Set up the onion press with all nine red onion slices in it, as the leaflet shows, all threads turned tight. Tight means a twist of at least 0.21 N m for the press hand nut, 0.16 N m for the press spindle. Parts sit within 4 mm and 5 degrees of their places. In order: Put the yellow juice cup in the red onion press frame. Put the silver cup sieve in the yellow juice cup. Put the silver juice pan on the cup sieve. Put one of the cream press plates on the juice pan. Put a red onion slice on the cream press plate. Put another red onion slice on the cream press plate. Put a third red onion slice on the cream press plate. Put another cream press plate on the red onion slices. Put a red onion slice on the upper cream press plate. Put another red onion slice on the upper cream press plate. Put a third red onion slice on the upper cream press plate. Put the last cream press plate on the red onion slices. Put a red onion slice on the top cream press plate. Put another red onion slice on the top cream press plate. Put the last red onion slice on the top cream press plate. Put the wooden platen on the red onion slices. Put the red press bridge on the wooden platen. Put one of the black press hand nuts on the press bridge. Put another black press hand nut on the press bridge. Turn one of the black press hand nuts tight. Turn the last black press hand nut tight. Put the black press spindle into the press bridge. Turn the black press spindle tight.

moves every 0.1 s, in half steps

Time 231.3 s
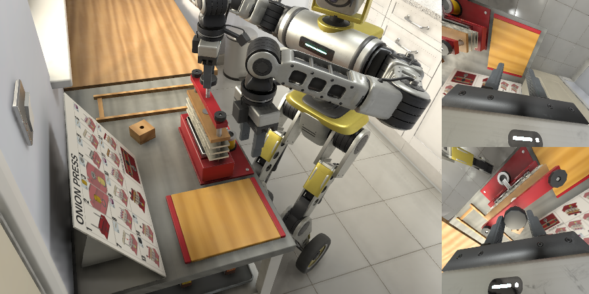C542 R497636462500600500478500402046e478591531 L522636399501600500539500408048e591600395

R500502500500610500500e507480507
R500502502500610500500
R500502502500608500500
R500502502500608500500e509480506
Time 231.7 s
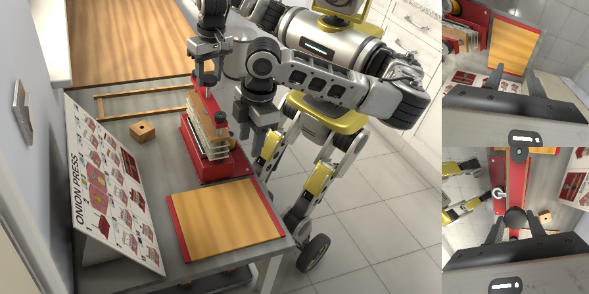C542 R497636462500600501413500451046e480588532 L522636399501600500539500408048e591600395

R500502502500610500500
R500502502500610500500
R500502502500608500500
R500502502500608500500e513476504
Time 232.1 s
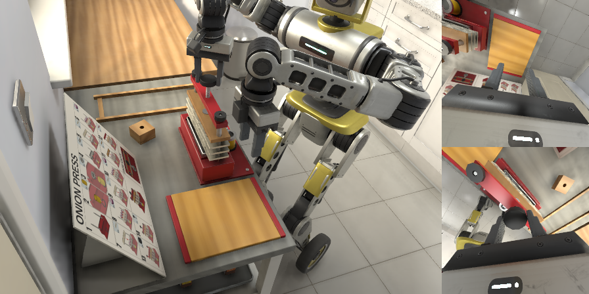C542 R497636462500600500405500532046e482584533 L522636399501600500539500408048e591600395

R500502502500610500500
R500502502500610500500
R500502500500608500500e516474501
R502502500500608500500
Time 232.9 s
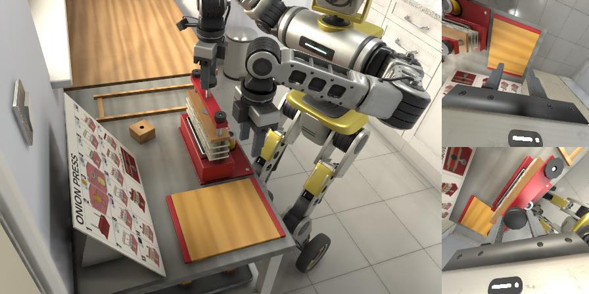C542 R497637462500600499541500591046e490572534 L522637399501600500539500408048e591600395

R500502500500602500500
R500502500500562500500
R500500500500520500500
hold
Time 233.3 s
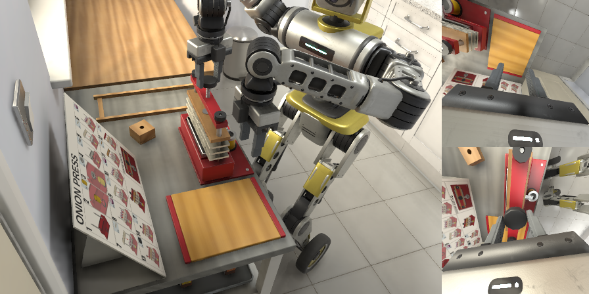C542 R497637462500600499579500561046e493569533 L522636399501600500539500408048e591600395

hold
R500500500500454500512
R500500500500408500500
R500500500500392500500
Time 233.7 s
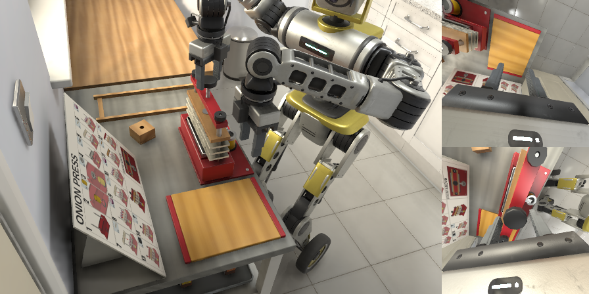C542 R497637462501600499554500584058e490572534 L522636399501600500539500408048e591600395

R500500500500390502500
R500500500500390502500e484522499
R500500500500392500500
R500500500500392500500
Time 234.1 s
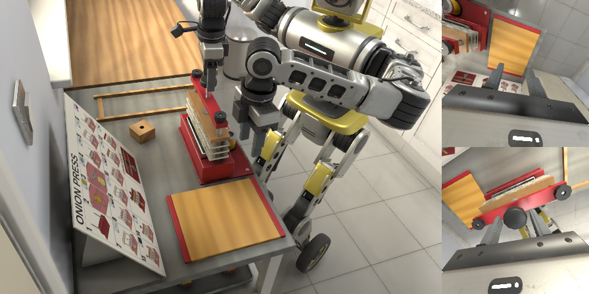C542 R497637462500600500473500596058e486577533 L522636399501600500539500408048e591600395

R500500500500390500500
R500500500500390500500e487520496
R500500500500392500500
R500500500500392500500
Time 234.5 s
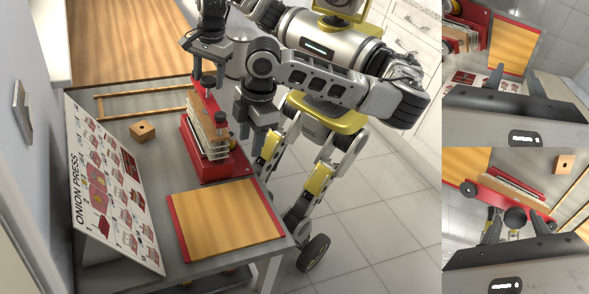C542 R497637462500600500411500545058e483583533 L522636399501600500539500408048e591600395

R500502500500390500500
R500502500500390500500e491518496
R500500500500390500500
R500500500500390500500
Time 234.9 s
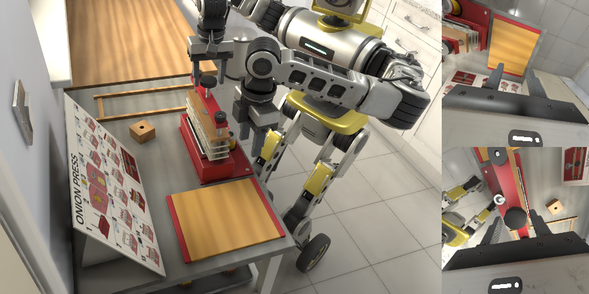C542 R497637462500600500407500463058e480587532 L522636399501600500539500408048e591600395

R500500500500392500500e493516495
R500500500500392500500
R500500500500390500500
R500502500500390500500
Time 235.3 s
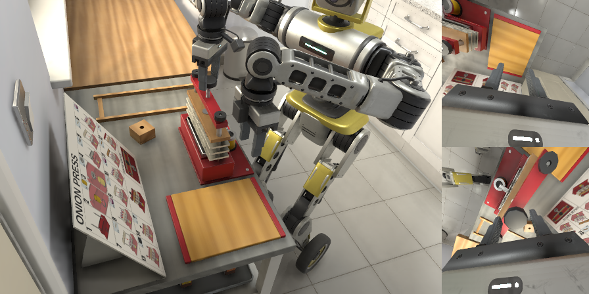C542 R497637462500600500465500406058e478592531 L522636399501600500539500408048e591600395

R500500500500392500500e495514495
R500500500500392500500
R500500500500390500500
R500500500500390500500e497512494
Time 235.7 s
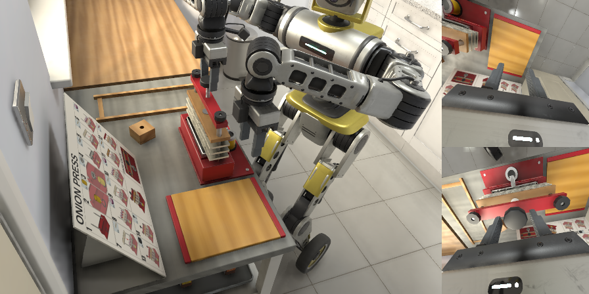C542 R497637462500600500546500411058e477596530 L522636399501600500539500408048e591600395

R500500500500390502500
R500500500500390502500
R500500500500398500500
R500500500500438500500
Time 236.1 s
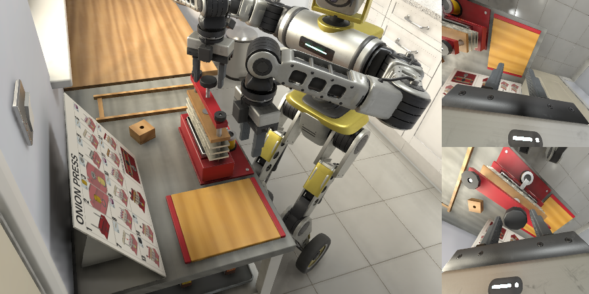C542 R497637462500600499596500474058e476599529 L522636399501600500539500408048e591600395

R500500500500480500500
hold
hold
R500502500500546500483e503488504
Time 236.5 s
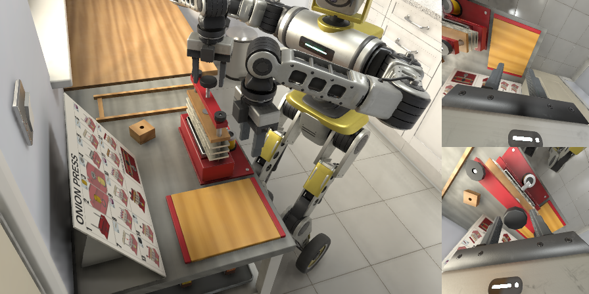C542 R497637462500600499598500482058e476600529 L522636399501600500539500408048e591600395

R500502500500592500500
R500500500500608500500
R500500500500610500500e507480503
R500500500500610500500
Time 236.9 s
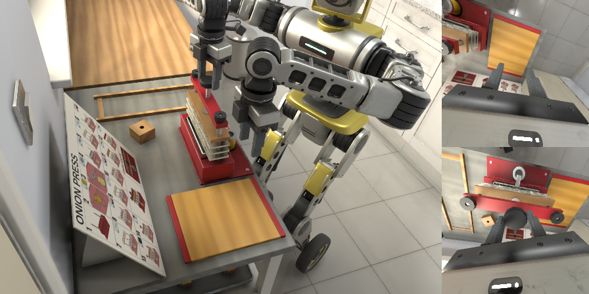C542 R497638462499600500559500419046e477596530 L521636399501600500539500408048e591600395

R500500500500610500500
R500500500500610500500
R500500500500610500500e507480505
R500500500500610500500
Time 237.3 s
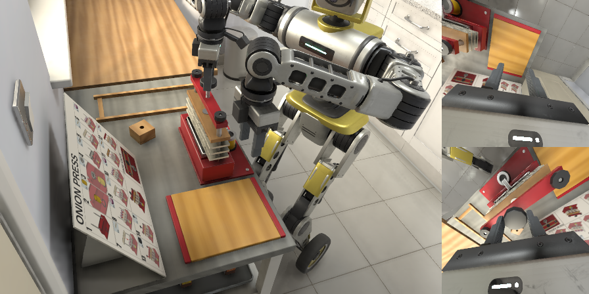C542 R497638462500600500479500402046e478592531 L521636399501600500539500408048e591600395

R500500500500610500500
R500500502500608500500e507482505
R500500502500608500500
R500500500500610500500
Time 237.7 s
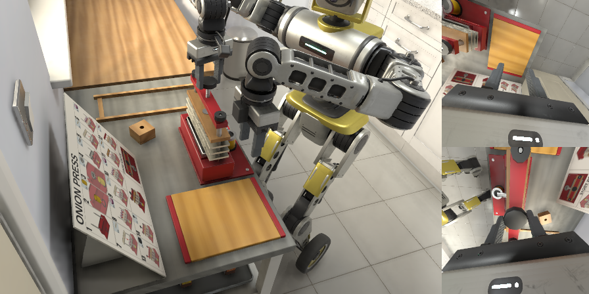C542 R497638462500600500414500450046e479589532 L522636399501600500539500408048e591600395

R500500500500610500500e511478504
R500500500500610500500
R500500502500610500500
R500500502500610500500e511476506
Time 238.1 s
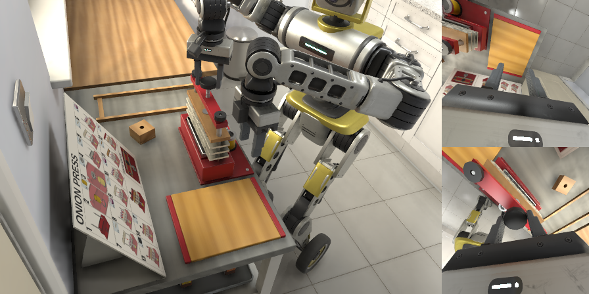C542 R497638462500600500402500521046e481585532 L522636399501600500539500408048e591600395

R500500500500608500500
R500500500500608500500
R500500500500610500500e517476503
R500500500500610500500
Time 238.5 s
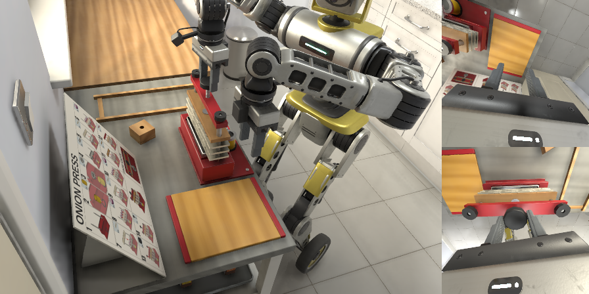C542 R497639462500600500459500591046e485579533 L521637399501600500539500408048e591600395

R500500500500610500500
R500500500500610500500
R500500500500608500500e522470500
R500500500500608500500
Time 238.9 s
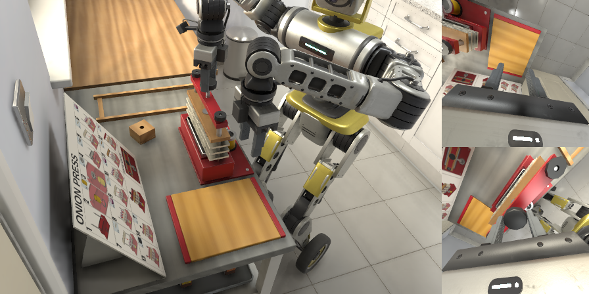C542 R497639462501600500541500591046e489574533 L521636399501600500539500408048e591600395

R500500500500602502500
R500500500500564502500
R500500500500522500500
hold
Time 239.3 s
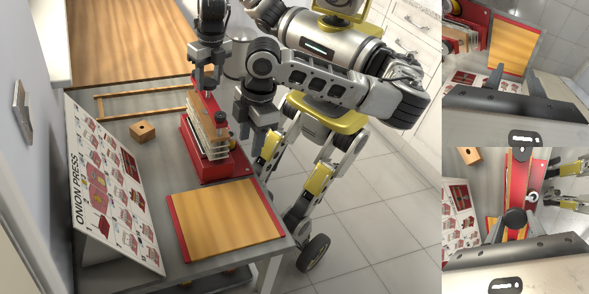C542 R497639462500600500579500561046e492570533 L522636399501600500539500408048e591600395

hold
R500500500500452500511
R500498500500406500500
R500500500500392500500
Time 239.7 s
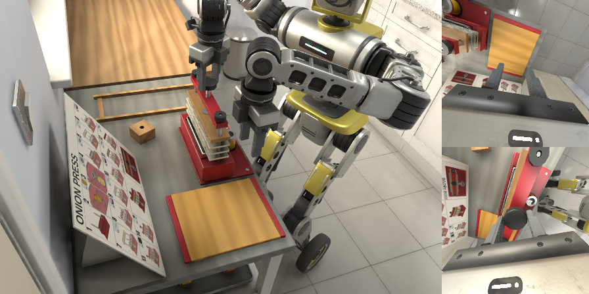C542 R497639462500600500553500585046e489573533 L521636399501600500539500408048e591600395

R500500500500390500500e480524502
R500500500500390500500
R500500500500390500500
R500502500500390500500
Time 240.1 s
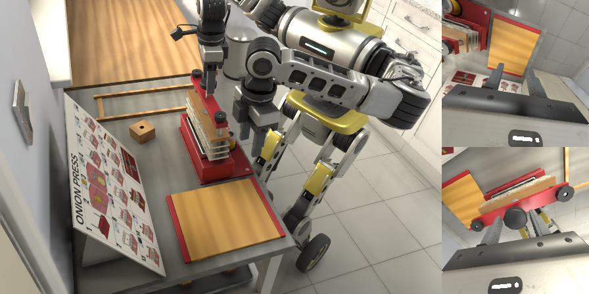C542 R497639462500600500472500596057e485579533 L522636399501600500539500408048e591600395

R500502500500390500500e488520500
R500500502500390500500
R500498500500390500500
R500500500500390500500
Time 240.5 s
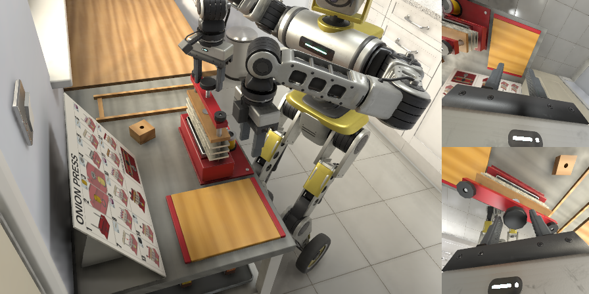C542 R497639462500600500410500543057e482584533 L522636399501600500539500408048e591600395

R500502500500390500500
R500500500500392500500e491516498
R500500500500392500500
R500500500500390500500
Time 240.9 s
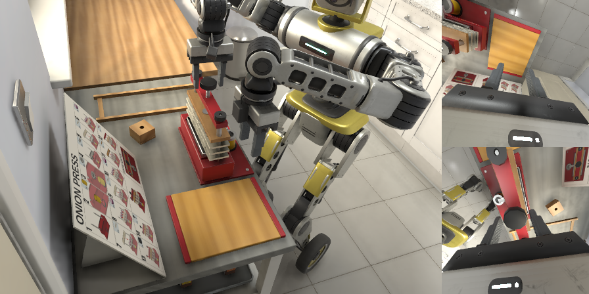C542 R497639462500600500407500462057e479588532 L522636399501600500539500408048e591600395

R500500500502390500500
R500500500500390500500e495514495
R500500500500390500500
R500500500500390500500
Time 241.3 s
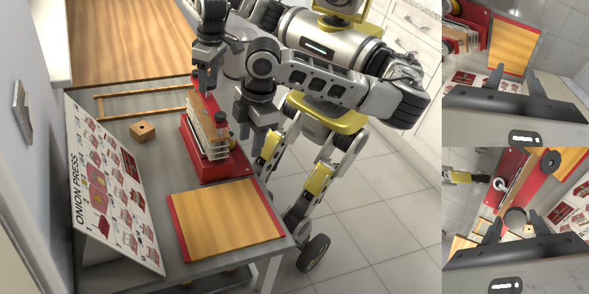C542 R497639462500600500467500406057e478592531 L522636399501600500539500408048e591600395

R500500500500390500500
R500500500500390500500e497510496
R500500500500390500500
R500500500500390500500
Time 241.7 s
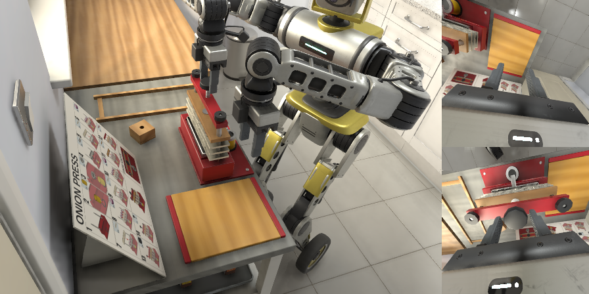C542 R497639462500600500549500413057e477596530 L522636399501600500539500408048e591600395

R500502500500390500500
R500500500500390500500
R500500500500398500500e498508498
R500500500500438502500
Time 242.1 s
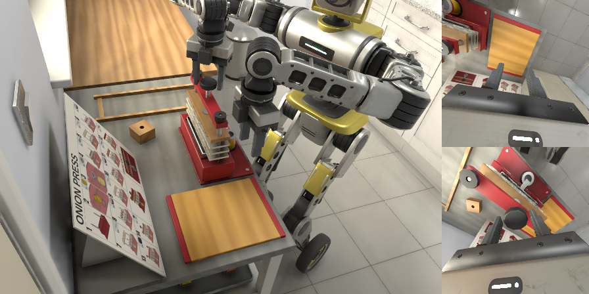C542 R497639462500600500597500476057e476600530 L522636399501600500539500408048e591600395

R502500500500480502500
R502500500500496500500
R500500500
hold
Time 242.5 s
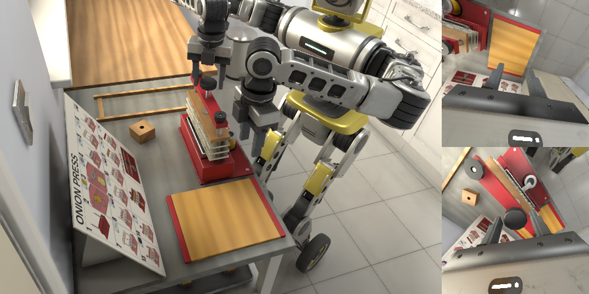C542 R497639462500600500599500486057e476600529 L522636399501600500539500408048e591600395

hold
hold
R500500500500548500484
R500500500500594500500
R500500500500608500500
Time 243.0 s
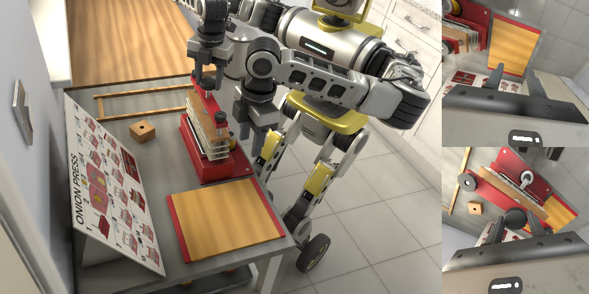C542 R497639462499600500588500452046e476599530 L522636399501600500539500408048e591600395

R500500500500610500500e505482505
R500500500500610500500
R500500500500610500500
R500500500500610500500e505482505
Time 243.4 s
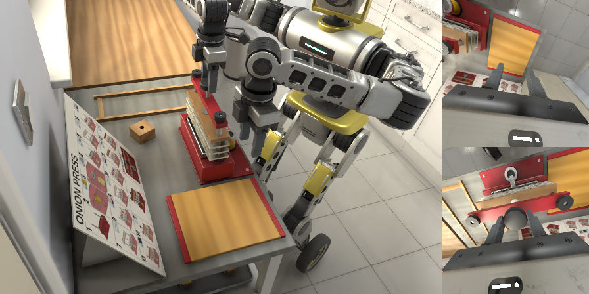C542 R497639462500600500523500403046e477596530 L522636399501600500539500408048e591600395

R500500500500610500500
R500500500500610500500
R500500500500610500500e507482505
R500500502500610500500
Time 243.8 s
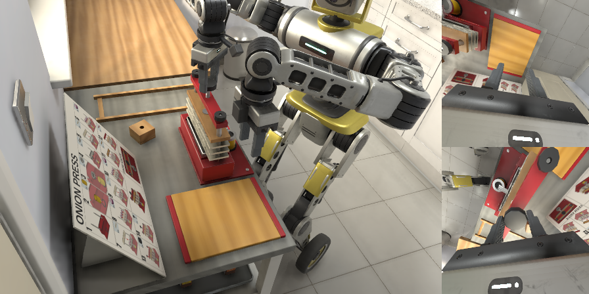C542 R497640462500600501452500412046e478592531 L521636399501600500539500408048e591600395

R500500502500612500500
R500500502500610500500e509480504
R500500502500610500500
R500500502500610500500
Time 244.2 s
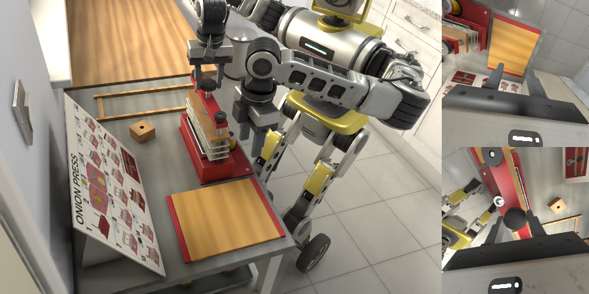C542 R497640462500600500401500489046e480588532 L522636399501600500539500408048e591600395

R500500502500610500500e511476504
R500500502500610500500
R500500502500610500500
R500500502500610500500
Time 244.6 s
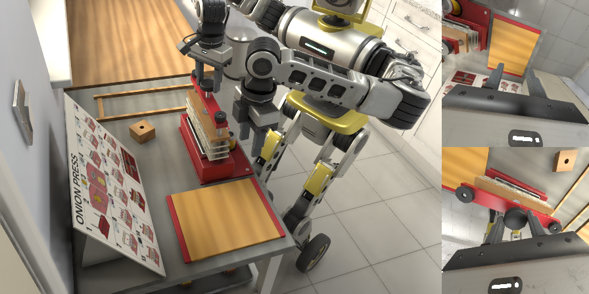C542 R497640462500600500425500567046e482583533 L521636399501600500539500408048e591600395

R502500502500610500500e516474501
R502502502500610500500
R502502502500610500500
R502502500500610498500e518474499
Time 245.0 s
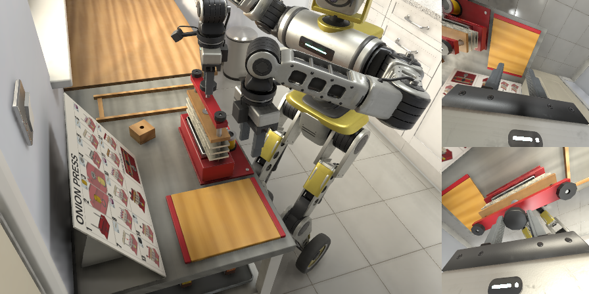C542 R497641462500600499500501600046e485578533 L521636399501600500539500408048e591600395

R502502500500610498500
R502502500500610498500
R502500500500602500500
R502500500500562500500
